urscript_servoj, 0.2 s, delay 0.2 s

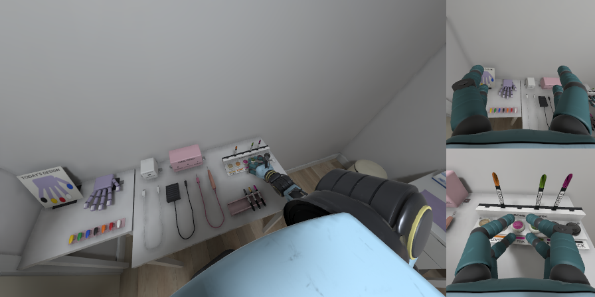R joints -37 23 12 102 10 -4 109, 412 -421 884, 90 -13 -42, -15 -99 -1, 16, tips 19 -17 131, 19 16 131, -19 17 132, -19 -16 131. L joints 8 40 40 142 71 -88 104, 436 317 1331, 88 -31 -37, -28 -95 14, 112, tips 19 66 131, 19 -66 131, -19 -66 131, -19 66 131. Torso joints 839. Base. Head -33 50. Camera 115 -41 1535, 54 -35 -76, -54 -84 0
servoj([-0.6388, 0.3966, 0.2104, 1.7720, 0.1754, -0.0706, 1.8942]) # right
rq_move(217) # right
set_thumb([0.019, -0.017, 0.131]) # right
set_index([0.019, 0.016, 0.131]) # right
set_middle([-0.019, 0.017, 0.132]) # right
set_ring([-0.019, -0.016, 0.131]) # right
servoj([0.1374, 0.7062, 0.6969, 2.4837, 1.2439, -1.5328, 1.8123]) # left
rq_move(0) # left
set_thumb([0.019, 0.066, 0.131]) # left
set_index([0.019, -0.066, 0.131]) # left
set_middle([-0.019, -0.066, 0.131]) # left
set_ring([-0.019, 0.066, 0.131]) # left
set_torso([0.839])
set_base([0.000, 0.000, 0.0000])
set_head([-0.5684, 0.8698])

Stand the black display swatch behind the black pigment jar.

servoj([-0.7744, 0.4150, 0.1208, 2.1885, 0.1885, -0.8735, 1.9823]) # right
set_thumb([0.019, -0.016, 0.131]) # right
servoj([0.1384, 0.7075, 0.6963, 2.4835, 1.2440, -1.5336, 1.8136]) # left
set_base([0.000, 0.000, -0.0002])
